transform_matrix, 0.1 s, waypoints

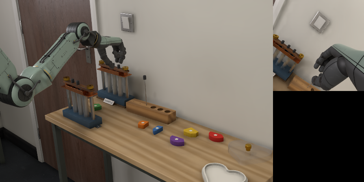R 744 217 267, 34 6 -94, 92 18 34, 23, tips 19 35 149, 31 77 150, 8 77 150, -14 48 79. Base. Camera -97 -1155 749, 53 77 -36, 81 -58 -5
matrix: -0.188 0.923 0.336 0.744 0.982 0.177 0.064 0.217 -0.001 0.342 -0.940 0.267; gripper: 0.023; thumb: 0.019 0.035 0.149; index: 0.031 0.077 0.150; middle: 0.008 0.077 0.150; ring: -0.014 0.048 0.079
base: 0.000 0.000 0.000

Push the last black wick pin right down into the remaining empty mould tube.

matrix: -0.174 0.941 0.291 0.807 0.985 0.166 0.051 0.187 0.000 0.296 -0.955 0.270; gripper: 0.022; thumb: 0.020 0.036 0.149; index: 0.031 0.076 0.150; ring: -0.014 0.049 0.078
base: 0.000 0.000 -0.001
